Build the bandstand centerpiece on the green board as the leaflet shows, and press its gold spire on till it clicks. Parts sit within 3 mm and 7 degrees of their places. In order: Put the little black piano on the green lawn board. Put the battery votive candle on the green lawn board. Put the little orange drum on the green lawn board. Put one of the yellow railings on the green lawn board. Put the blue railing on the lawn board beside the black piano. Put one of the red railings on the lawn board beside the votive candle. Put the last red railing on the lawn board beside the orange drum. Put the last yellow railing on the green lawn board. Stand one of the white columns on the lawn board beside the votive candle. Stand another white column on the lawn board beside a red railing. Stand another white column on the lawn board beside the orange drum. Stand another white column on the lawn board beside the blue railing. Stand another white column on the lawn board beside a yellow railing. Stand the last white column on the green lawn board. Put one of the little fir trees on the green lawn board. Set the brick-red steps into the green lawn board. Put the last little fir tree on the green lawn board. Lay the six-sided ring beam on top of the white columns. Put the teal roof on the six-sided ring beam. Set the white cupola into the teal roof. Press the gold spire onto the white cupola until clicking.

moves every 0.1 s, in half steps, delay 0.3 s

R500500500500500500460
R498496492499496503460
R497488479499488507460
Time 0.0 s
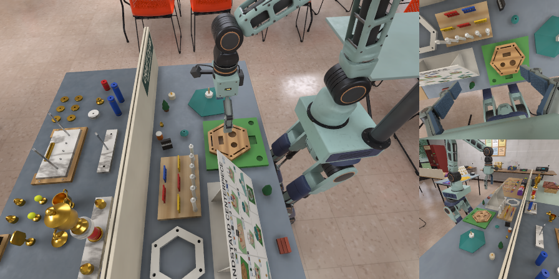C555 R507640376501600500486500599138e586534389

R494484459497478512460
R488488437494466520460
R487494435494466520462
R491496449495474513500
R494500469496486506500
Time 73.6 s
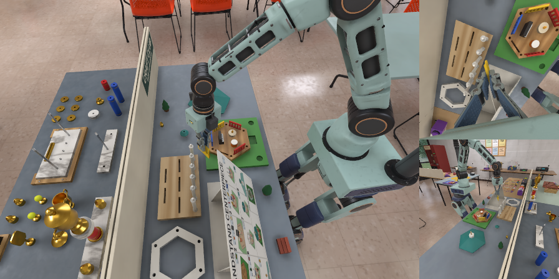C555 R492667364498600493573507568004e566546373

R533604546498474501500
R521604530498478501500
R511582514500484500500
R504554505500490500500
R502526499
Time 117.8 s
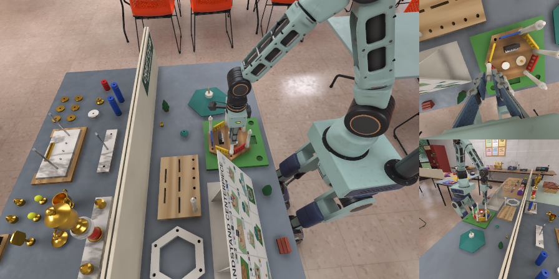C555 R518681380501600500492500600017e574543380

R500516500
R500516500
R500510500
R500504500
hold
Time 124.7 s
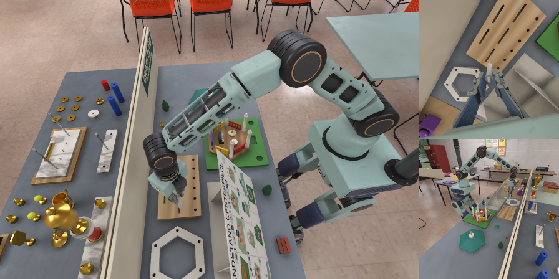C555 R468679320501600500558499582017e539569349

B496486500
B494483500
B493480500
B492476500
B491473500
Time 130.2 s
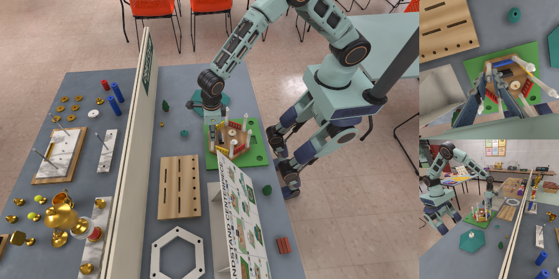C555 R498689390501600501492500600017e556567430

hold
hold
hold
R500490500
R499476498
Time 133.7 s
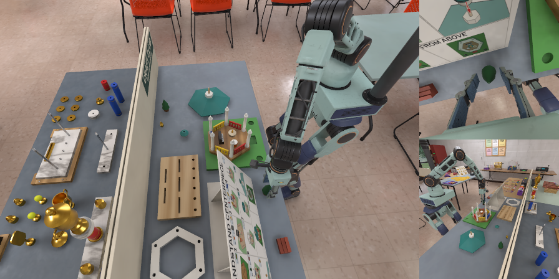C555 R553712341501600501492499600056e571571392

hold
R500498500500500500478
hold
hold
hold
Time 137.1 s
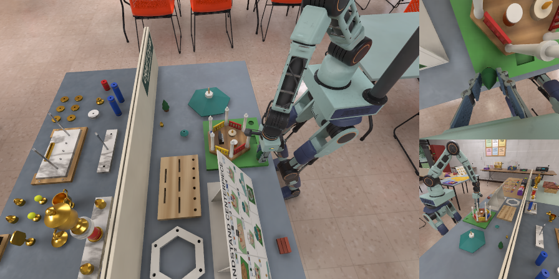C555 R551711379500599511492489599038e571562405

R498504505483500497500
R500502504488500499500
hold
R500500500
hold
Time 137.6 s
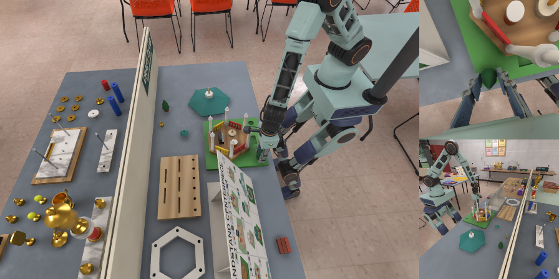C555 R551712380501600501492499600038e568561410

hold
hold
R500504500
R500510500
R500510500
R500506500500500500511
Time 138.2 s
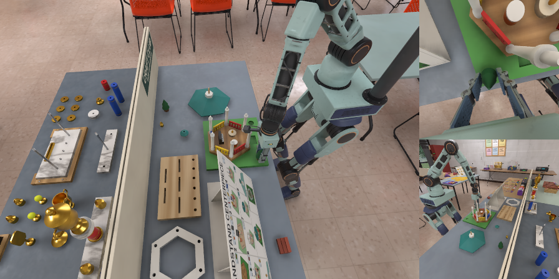C555 R551712380501600500492500600038e568561411

hold
hold
hold
R500498500
R500484500
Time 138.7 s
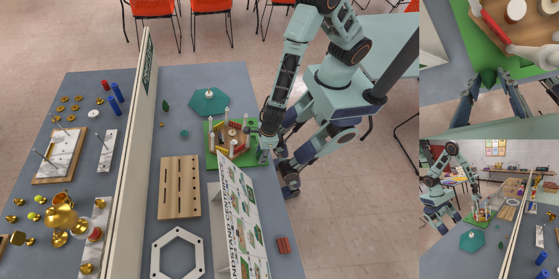C555 R551714380501600500492500600048e567562410

R500466500
R500450500
R501440502
R500436500
R500436496500500500517e525466539
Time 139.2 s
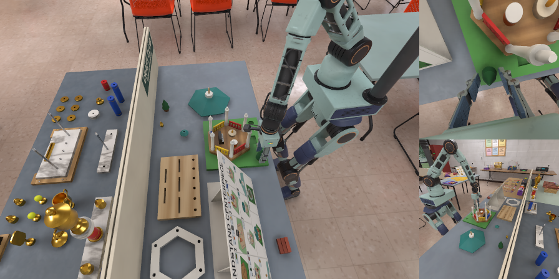C555 R551709380501600500492500600049e569560412

R503434470
R506436439501498502500
R511456404500496504500
R515478379500496504500
R517496370500496504500
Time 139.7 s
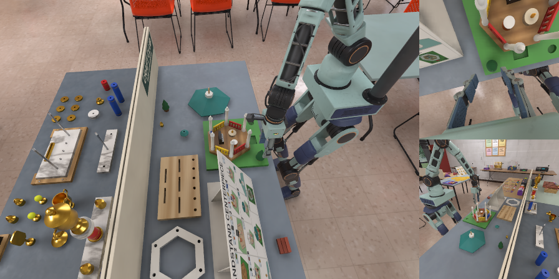C555 R551691376500600500492500600066e577550421

R518506367498494505500
R517512370498494505500
R515514371498494505500e498554421
R515516369499494507500e502560421
R515518371497494508500
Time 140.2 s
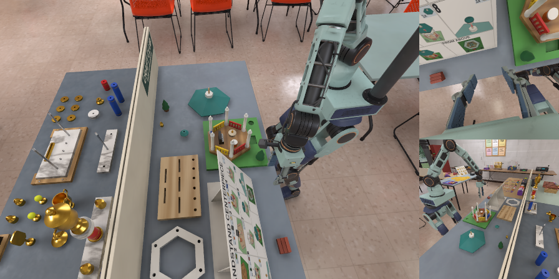C555 R556688343495600500487499599066e580555405

R517526370496494506500
R515534373496496506500
R512550386496496506500
R510560404496496506500
R506558439
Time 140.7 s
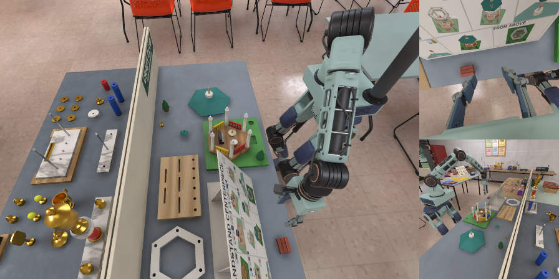C555 R560693307490600500482498598066e581573382

R501548471
R497526490
R499510498498498501500
hold
hold
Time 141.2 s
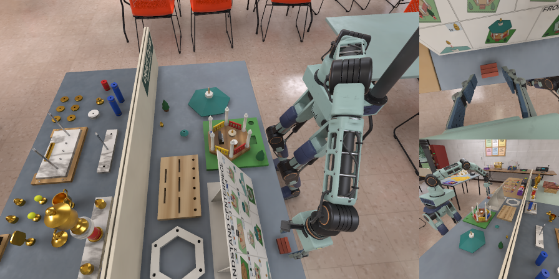C555 R562707289487599499480498598066e586595366

R496498502503508479500
R496498502506516457500
R493500503504512467500
hold
hold
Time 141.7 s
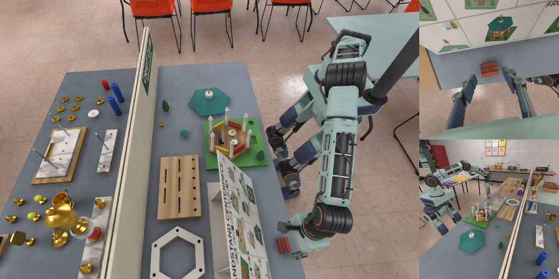C555 R562707289492600500482499598066e584598366

R500500500500500500500
R497504499
R500518500
R502532499500502500500
R501538497
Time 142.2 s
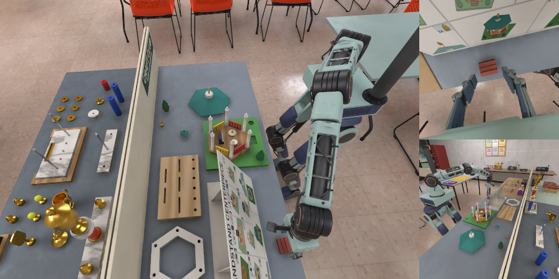C555 R562707289507600502487499599066e579605367

R502536499
R502522499
R500508500
R499500498500500500500
R500500500500500500477
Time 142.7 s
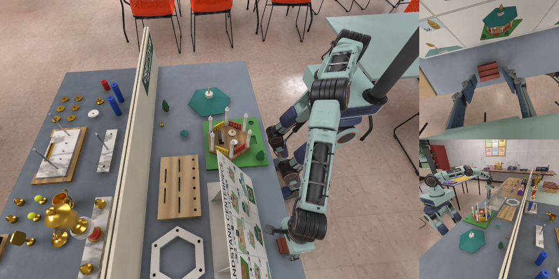C555 R562715289507600502488499599066e580610366

hold
hold
hold
hold
hold
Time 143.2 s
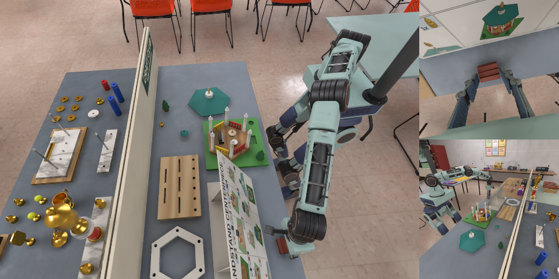C555 R562716289507600502488499599055e580611365

hold
R500498500500500500490
hold
R500500500
hold
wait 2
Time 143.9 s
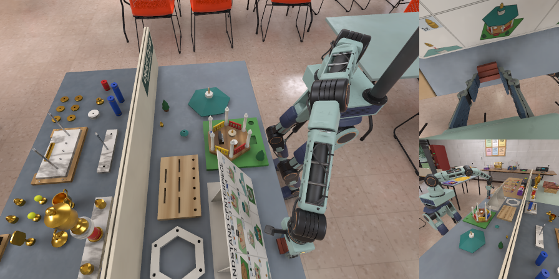C555 R562716289507600502488499599049e580611366

R500478500
R500458500
R500458500
R501474502
R500488500
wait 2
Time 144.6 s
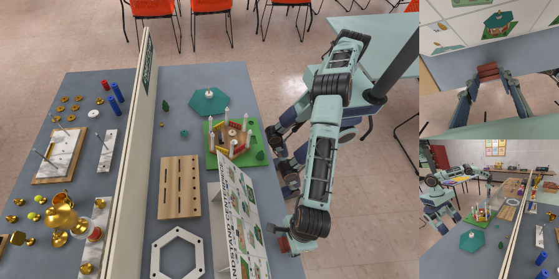C555 R562709289507600501488500599049e580606366

hold
B500497500
B499492500
B499486500
B499481500
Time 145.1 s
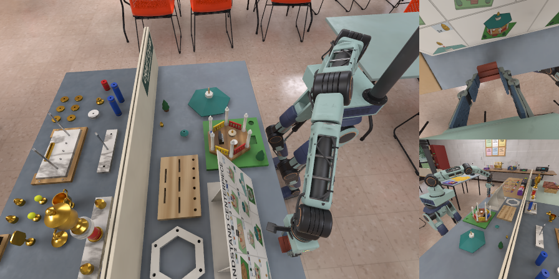C555 R562708289507600502488499599049e580605367

B499476500
B498472499
B498469499
B498467500
B498465500
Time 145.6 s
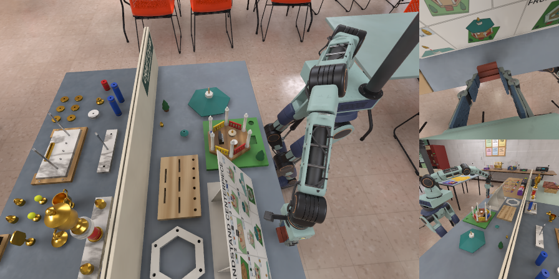C555 R561708297507600502488499599049e579605375

B498464500
B498464499
B498466499
B498468500
B499470500
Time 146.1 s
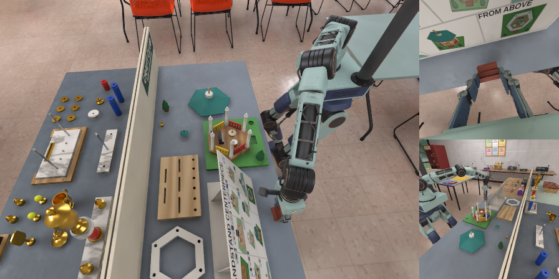C555 R559708318507600502488499599049e578605393

B499474500
B499479500
B499484500
B499489499
B500494499
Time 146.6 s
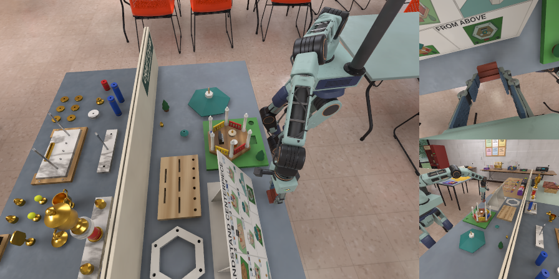C555 R558708334507600502488499599049e576605410

hold
hold
hold
hold
hold
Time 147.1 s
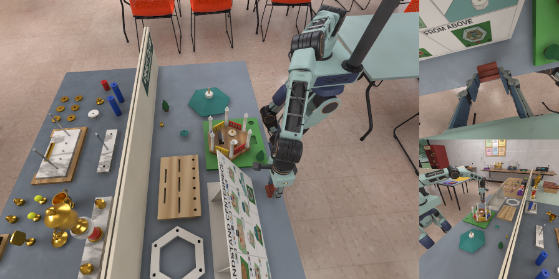C555 R557708338507600502488499599049e576605416

R509490514500488500500
R521482530500472500500
R532480544500456500500
R540486556500444500500
R541490558500438500500
R538492557500436500500
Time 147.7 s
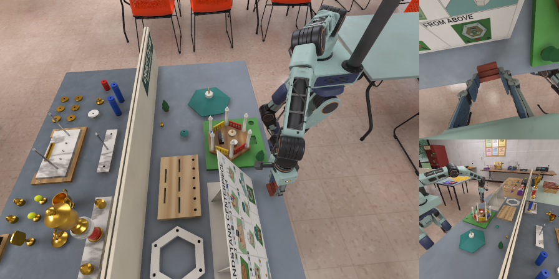C555 R559706341507600502478500598049e575600418

R537496553502436499500
R533496551501438497500
R528496549501438497500e483474530
R522496551500438500500e482476531
R516496552500438500500e484476532
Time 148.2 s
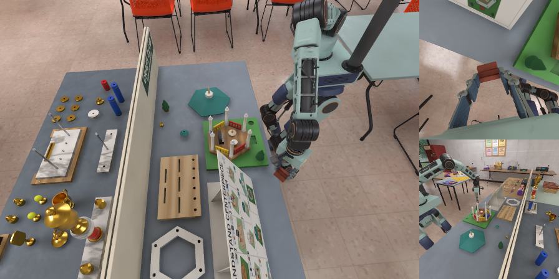C555 R570703356505600504428501570049e573584426

R510494553499438498500
R501494553501438497500
R491496551502438499500
R483496548500438500500
R479496548499436498500
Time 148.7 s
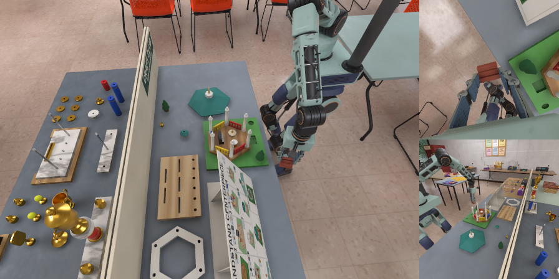C555 R576702370503600505402502518049e569576435

R473496546501436497500
R467496542502438499500
R464496540502438499500e467504542
R458496538502438499500
R456498537500438500500
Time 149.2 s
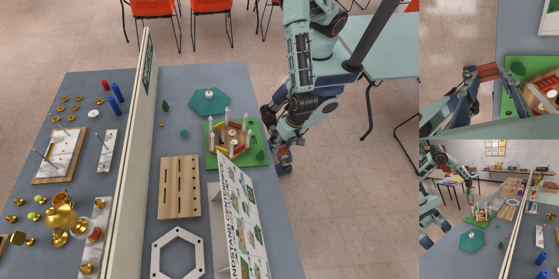C555 R571700383501600505409503459049e562572446

R456498537500438500500
R453500540502436499500
R448504540502436499500
R446510544501438497500
R447516543500440500500e468522553
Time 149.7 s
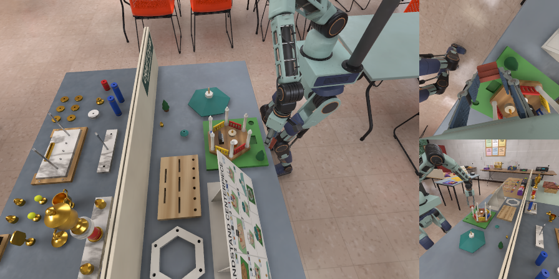C555 R560699394499600505447503415049e555573458

R458526533500450500500e472526538
R476530518500466500500
R488522508500482500500
hold
hold
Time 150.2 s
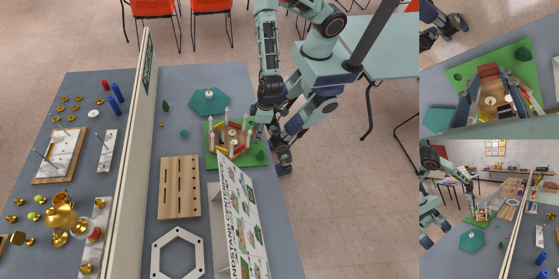C555 R547703405498600504500504400049e547578470

hold
R498510501501498502500
R496522502
R498524501
R497518499
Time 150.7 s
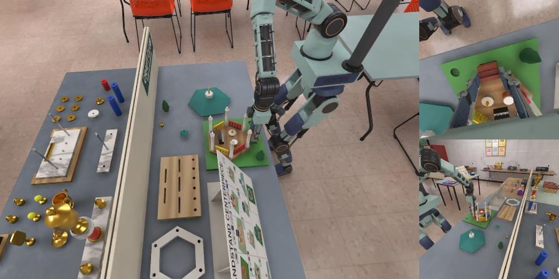C555 R545706406497600503508504400049e545580471

R499512498
R500508500
R498504501
R496502500
R496502497499500503500
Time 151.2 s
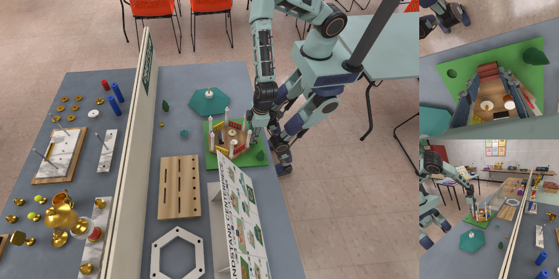C555 R545711406497600504509504400049e544582469

R502502495497500504500
R503504496494500505500
R502506504493500503500
R502502504
hold
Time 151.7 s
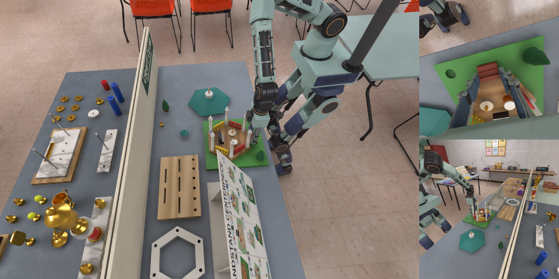C555 R544711405495600503509503400049e545582469

hold
R500506500
R500510500
R500508500
R500504500500500500510
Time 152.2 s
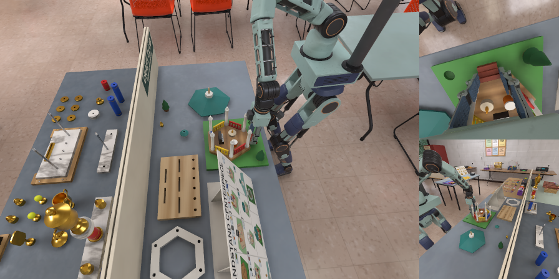C555 R545712406494600499509500400049e545581469

R500502500
hold
hold
R500496500
R500482500
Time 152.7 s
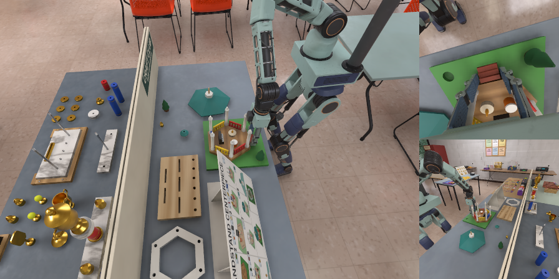C555 R545714406494600500509500400059e545582469

R499464503500502500497
R493454521499512498500
R484456541500522496500
R468462549499532494500
R450466544499538494500e498490556
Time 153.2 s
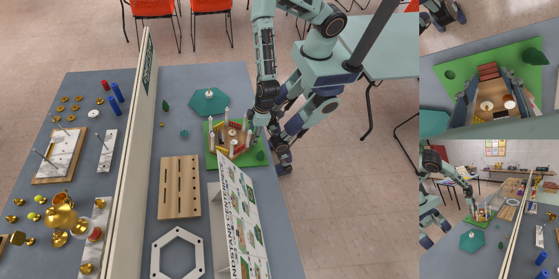C555 R545710406494600500508500400056e546579470

R430470540500546491500
R413474542498554487500
R406480545497558488500
R404486550495560489500
R408492553493560490500
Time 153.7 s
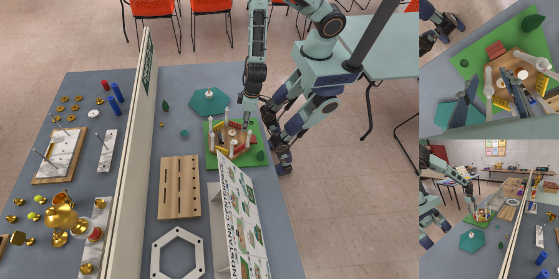C555 R534699417499600500476500403056e547574484

R413496555491558491500
R412498551490560494500
R409498546490562494500
R408498540488562494500e489530532
R409498537489562496500e490530529
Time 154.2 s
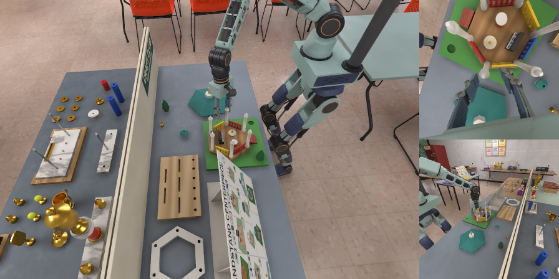C555 R509696431508599492428501430056e544579498

R409498537488562499500
R408496535488562499500
R411496536487562502500
R411496536488562503500
R411496536488562503500
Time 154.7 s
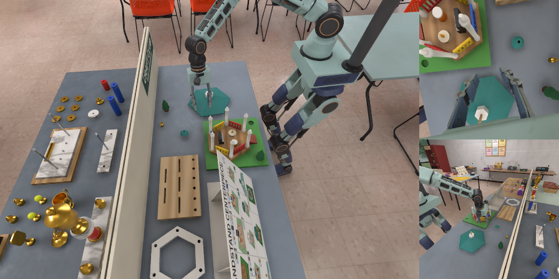C555 R483695442505597478402501483056e541587507

R411496536489562505500
R413498535488562508500
R414498534489562510500
R418500533491558509500
R429500527493550508500
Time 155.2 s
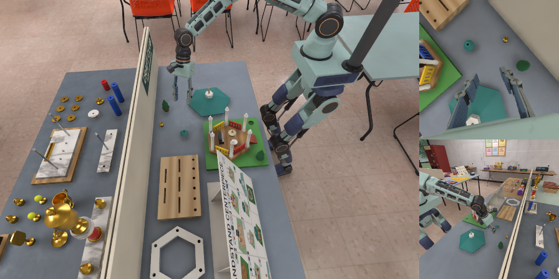C555 R459694452488594470409501541056e539592509

R446502522496536506500
R467504514498524505500
R484504508500512504500
hold
hold
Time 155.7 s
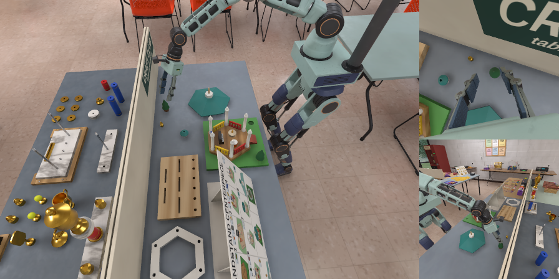C555 R439695460468591473439501579056e537595504

R500500500500500500500
hold
R500504500
R502520499
R499542498
R499568498
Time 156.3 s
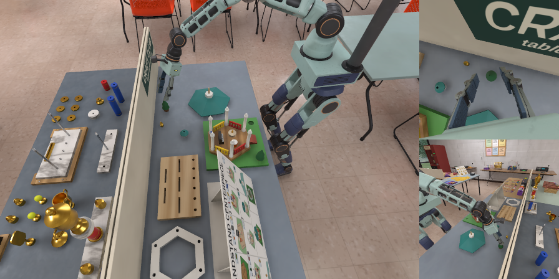C555 R437695461465590475443500582056e537595503

R499580498
R502572499
R500552500
R500528500
hold
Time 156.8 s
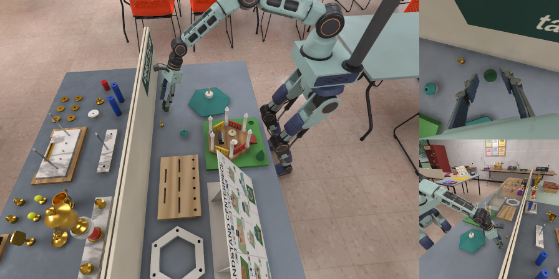C555 R437709461465590475443501582056e535603502

hold
R500500500500500500478
R500500500
hold
hold
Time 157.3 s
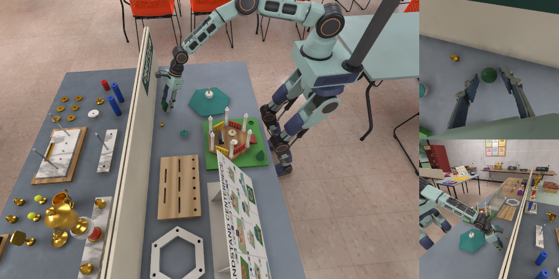C555 R437716461465590475443500582056e534608502

R500500500500500500492
hold
hold
R500500500500500500504
hold
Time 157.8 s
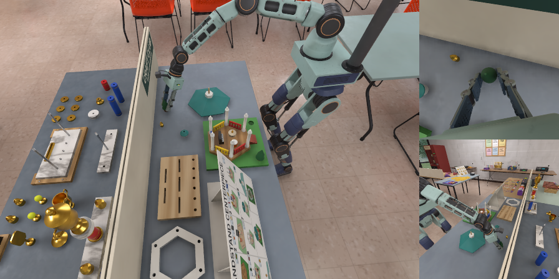C555 R437716461465590475443500582038e534608502

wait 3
R500488500
R503472501500502500500
R517448498500508500500e513442505
R537434493502516499500e524410495
R572438488503524501500
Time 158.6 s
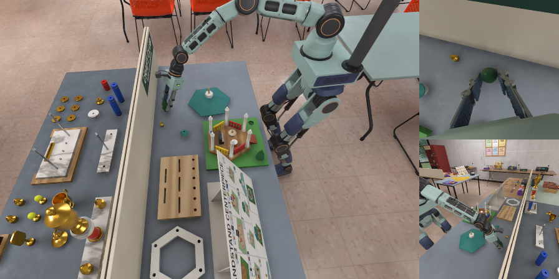C555 R437715461465590475443500582038e534607502

R605454483503530501500
R625474482504536498500
R627488483505540497500
R618500483505540497500
R612502484504540498500
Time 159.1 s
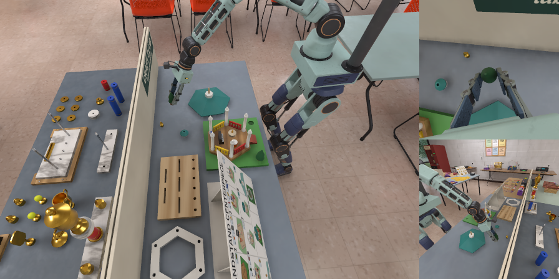C555 R451701458459590483458499591038e543581495

R608506486504540498500
R610506485506540499500
R613506481506540499500
R619508476506544499500
R622512472506546499500
